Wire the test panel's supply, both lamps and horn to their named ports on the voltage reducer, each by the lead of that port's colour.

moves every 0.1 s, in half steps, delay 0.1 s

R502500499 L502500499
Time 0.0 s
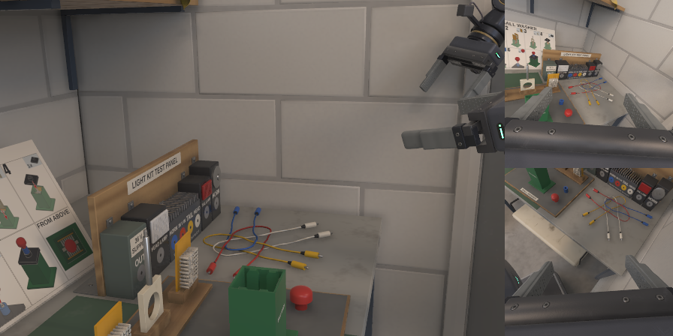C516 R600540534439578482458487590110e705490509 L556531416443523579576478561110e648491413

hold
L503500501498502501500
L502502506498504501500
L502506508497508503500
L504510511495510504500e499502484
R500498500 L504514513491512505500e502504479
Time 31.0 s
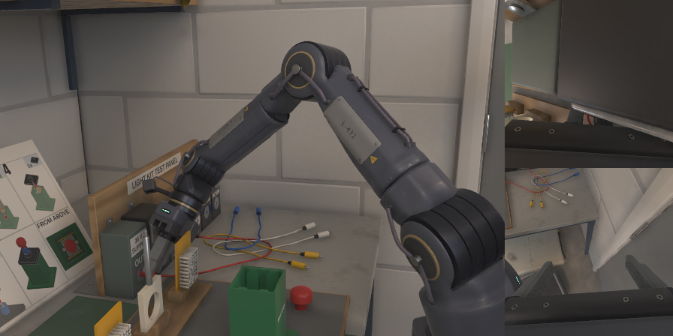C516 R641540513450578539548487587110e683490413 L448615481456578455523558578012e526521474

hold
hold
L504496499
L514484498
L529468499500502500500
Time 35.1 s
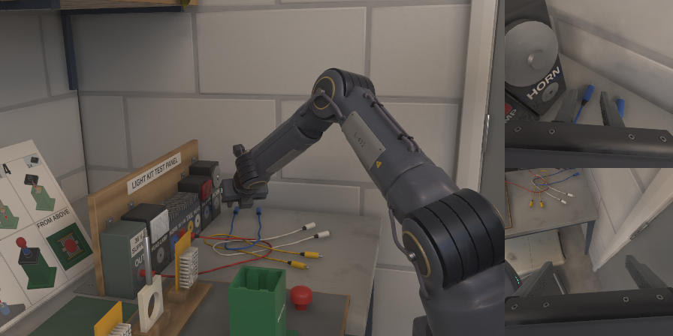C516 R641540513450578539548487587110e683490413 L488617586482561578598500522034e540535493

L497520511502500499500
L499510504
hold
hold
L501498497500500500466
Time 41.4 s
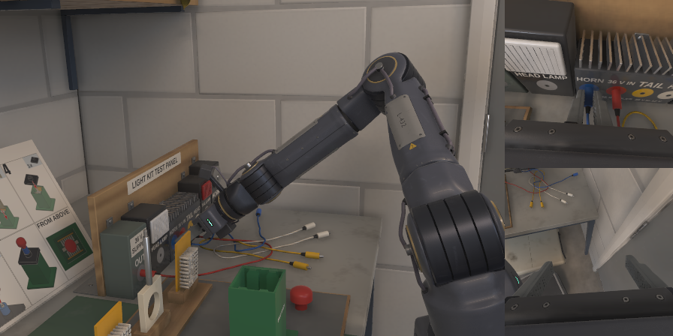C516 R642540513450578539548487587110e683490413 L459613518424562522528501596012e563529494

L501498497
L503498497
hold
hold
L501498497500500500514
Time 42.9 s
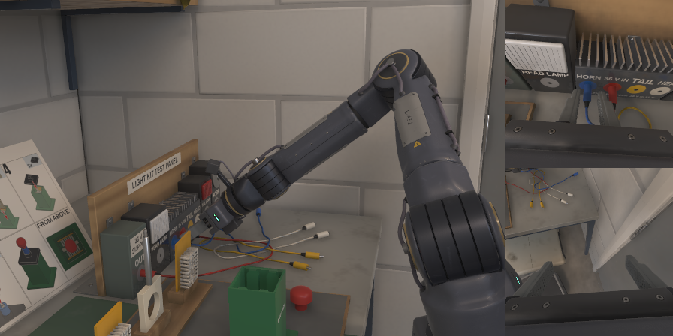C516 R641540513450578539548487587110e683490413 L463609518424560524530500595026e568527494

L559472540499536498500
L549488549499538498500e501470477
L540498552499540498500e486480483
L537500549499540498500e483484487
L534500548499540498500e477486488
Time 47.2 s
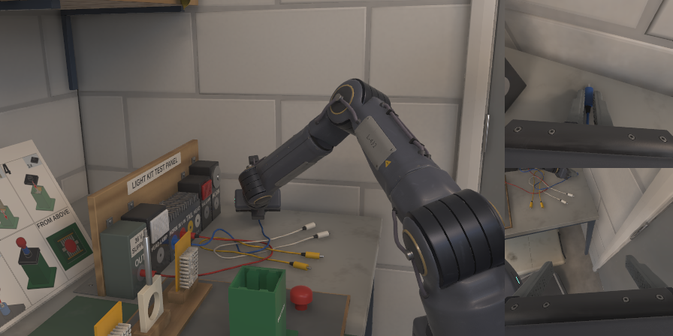C516 R641540513450578539548487587110e683490413 L502622585502557582600500498012e549540498

L499458498500498500500
L497450497500486500500
L495456497500472500500
L497460499501464502500
L494468496501462502500e549476495
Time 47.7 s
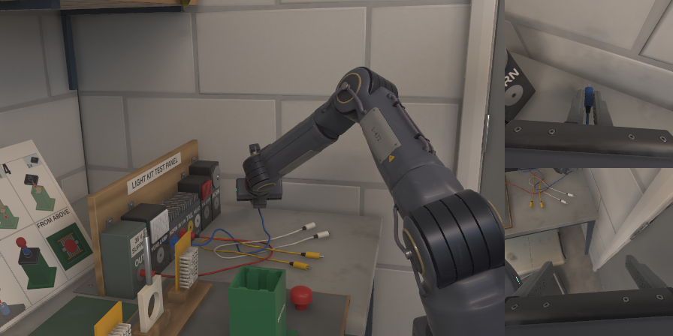C516 R641540513450578539548487587110e683490413 L501613585495557582600499507012e553533496

L494472496500462500500
L494476496500462500500
L494474494500460500500
L495478491500460500500
L493478492500460500500
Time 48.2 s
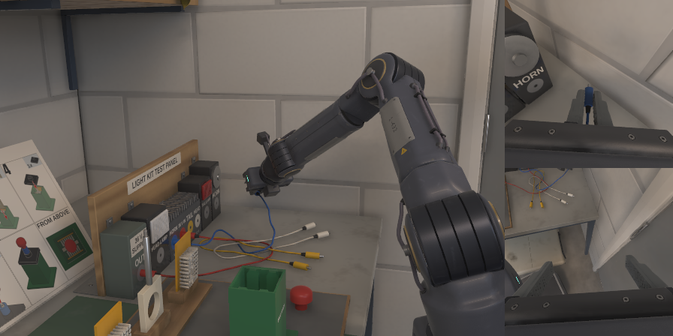C516 R641540513450578539548487587110e683490413 L500607584468557575592500540012e563528494

L487482494500460500500
L480488492500460500500
L475494489501462502500
L475500487501462502500
L478504484500460500500
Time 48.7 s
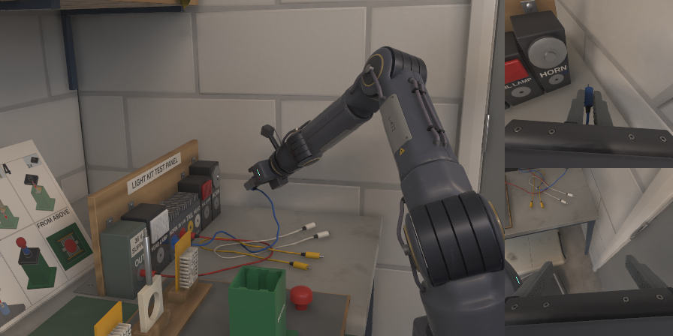C516 R641540513450578539548487587110e683490413 L496603582444557560573500569012e563525492

L481510481500460500500
L483516480500462500500
L482520483500462500500
L479522488500462500500
L475526493500468500500
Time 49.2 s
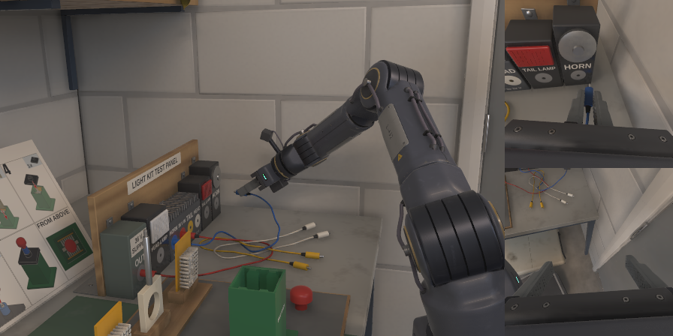C516 R641540513450578539548487587110e683490413 L490606579427557537545500589012e563532496

L468528498500478500500
L469524502500488500500
L476516504
L488508502
hold
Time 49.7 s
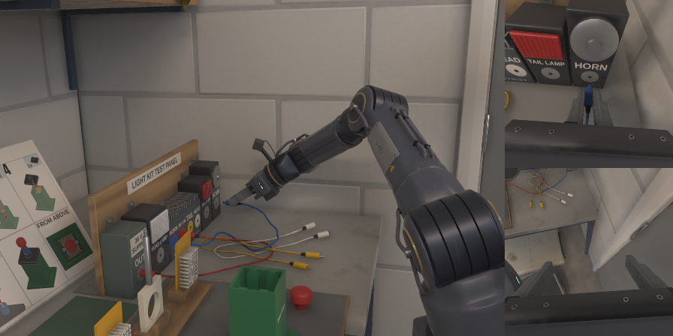C516 R641540513450578539548487587110e683490413 L483613579421557523529500596012e558544501

hold
hold
L494498502
L489498504
L484498503
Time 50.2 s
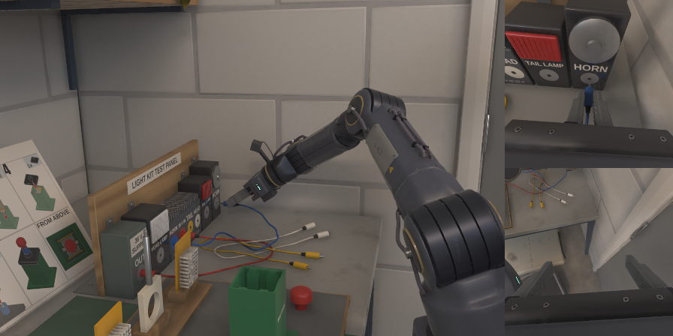C516 R641540513450578539548487587110e683490413 L482613580421557524529500596012e557545501

L486498502
L486498502
L488498502
L487498504
L482498504
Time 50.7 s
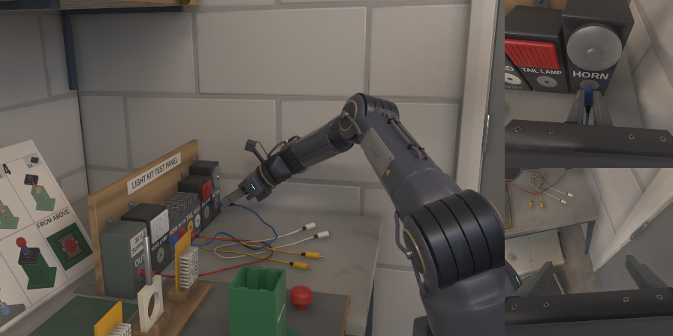C516 R641540513450578539548487587110e683490413 L479613580421557523528500596012e554547502

L477498505
L473498507
L475498508
L481498506
L489498504
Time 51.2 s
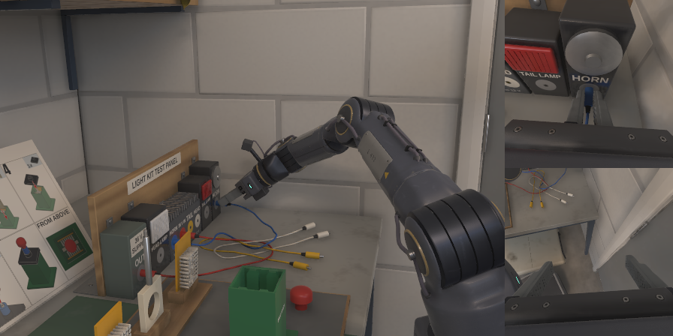C516 R642540512450578539548487587110e683490413 L478613581422558523528501596012e552548502

L496496501
L500496500
L504496499
hold
hold
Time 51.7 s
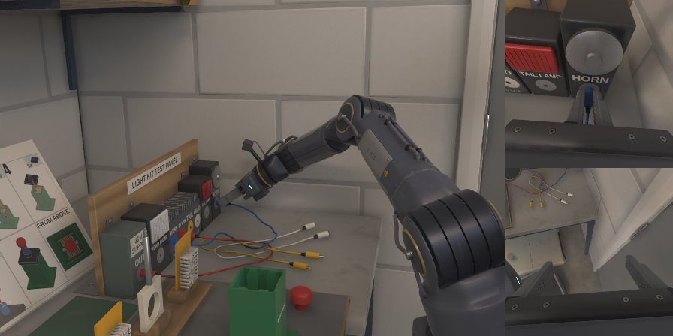C516 R641540513450578539548487587110e683490413 L478613581421557523529500596012e553547502

hold
hold
L502496499500500500514
hold
hold
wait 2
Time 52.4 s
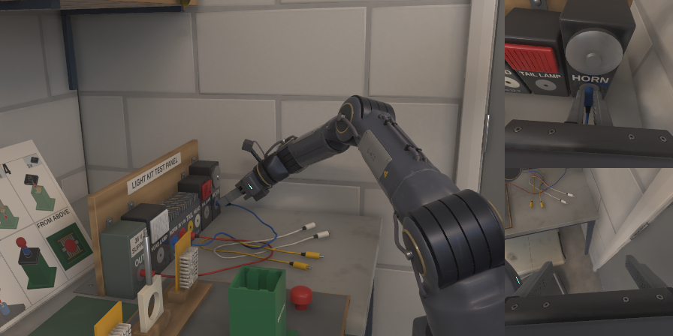C516 R641540513450578539548487587110e683490413 L478613581422557523529500596025e553547502

hold
L503496495
L515482493
L529466491502502499500
L539458490502512499500
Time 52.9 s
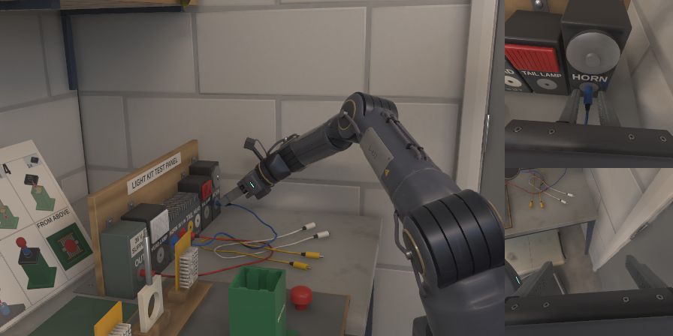C516 R641540513450578539548487587110e683490413 L480611580422557524529500596026e554546501

L541464491499524498500
L542474493497532499500
L541484495497536497500
L541492495499538496500
L538496494499540496500
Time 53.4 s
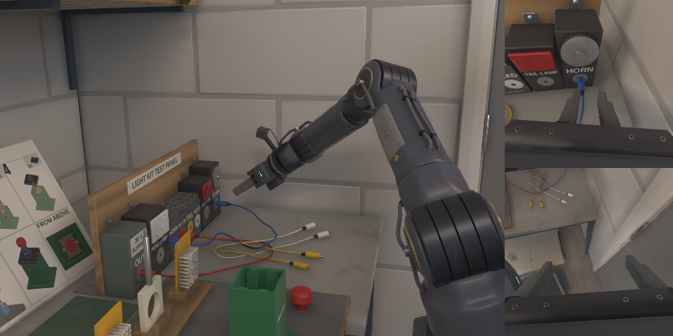C516 R641540513450578539548487587110e683490413 L490605579431559541551500586026e560531495

L536500493497540497500
L532500490497540497500
L530500488497538497500
L529500486497538497500
L527498485497540497500
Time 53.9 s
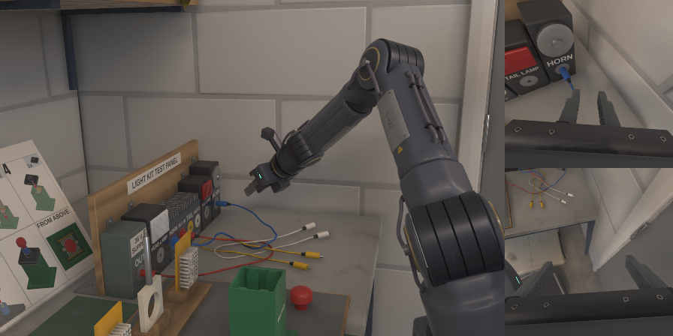C516 R641540513450578539548487587110e683490413 L498605577450562561577500563026e560521489

L526498483497540497500
L526500481497540497500
L523500480497538499500e448480470
L523500480496538499500e446482469
L520498479496540499500e456488474
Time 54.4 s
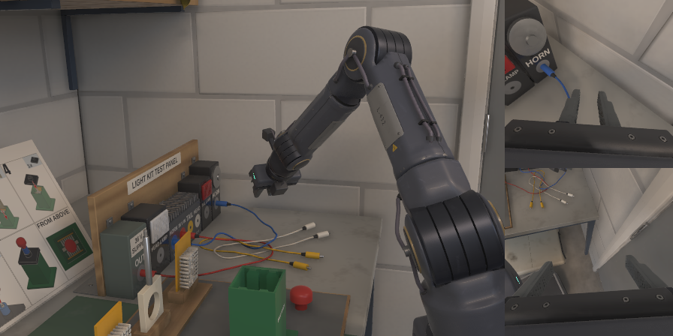C516 R641540513450578539548487587110e683490413 L505605573475564572594500533026e553515482

L522500478495540497500
L520500479496540499500
L520500479496540499500
L518500477496538499500
L518498477497538499500
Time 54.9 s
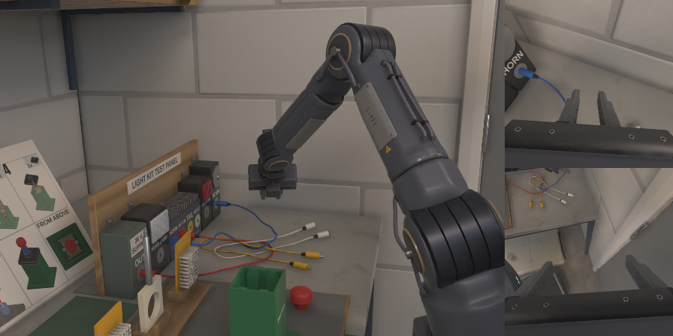C516 R641540513450578539548487587110e683490413 L510605568501568573600500498026e545513478

L517498476498538501500
L517498476496540501500
L517498476496540501500
L517500476496540501500
L515500474496538501500
